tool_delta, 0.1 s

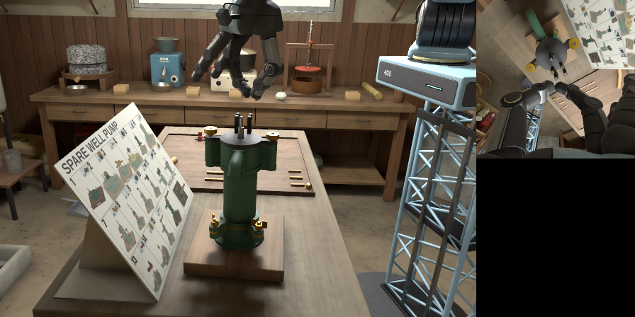R 28 163 785, 0 100 1, -78 -1 62, 0, tips 0 -14 174, 30 122 159, 0 9 176, -30 122 159. Base. Camera 1392, 1 37 93, 100 -2 0

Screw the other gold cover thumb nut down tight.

R510508498500501462509t500497501i500503498m500507502r500503497 B500500500
